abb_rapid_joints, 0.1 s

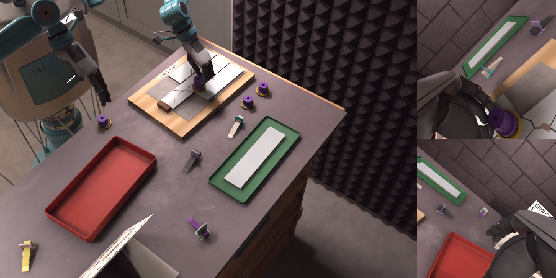R joints 128 18 -79 96 -99 98 -103, 508 -25 250, 0 0 -100, 100 0 0, 96, tips 15 -12 123, 21 106 124, 4 106 125. L joints 130 66 -115 115 69 -66 60, 543 320 74, -1 0 -100, -99 -10 1, 7, tips 6 -39 121, 24 -65 125, 6 -58 123. Torso joints 225. Base. Camera 1371 -376 1130, -47 40 -79, 69 73 -3
T_ROB_R: MoveAbsJ [128.5,17.5,-79.4,95.9,-98.9,98.4,-103.2], vmax, fine, tool0;
T_ROB_R: g_MoveTo 96.0;
T_ROB_R: Set_thumb [15.0,-12.0,123.1];
T_ROB_R: Set_index [21.2,105.6,124.3];
T_ROB_R: Set_middle [4.0,106.3,125.3];
T_ROB_L: MoveAbsJ [129.7,65.7,-114.6,115.1,69.4,-66.1,60.2], vmax, fine, tool0;
T_ROB_L: g_MoveTo 7.5;
T_ROB_L: Set_thumb [6.4,-39.1,121.0];
T_ROB_L: Set_index [24.2,-65.1,125.0];
T_ROB_L: Set_middle [5.8,-58.0,122.7];
Set_torso [224.9];
Set_base [0.0,0.0,0.0];

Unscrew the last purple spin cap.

T_ROB_R: MoveAbsJ [128.4,17.8,-79.4,95.9,-98.9,98.3,-103.3], vmax, fine, tool0;
T_ROB_L: MoveAbsJ [128.7,57.1,-114.5,115.3,65.4,-81.7,90.2], vmax, fine, tool0;
T_ROB_L: g_MoveTo 2.5;
T_ROB_L: Set_thumb [15.9,-41.9,121.3];
T_ROB_L: Set_index [22.9,-59.3,123.5];
T_ROB_L: Set_middle [5.9,-59.1,123.2];
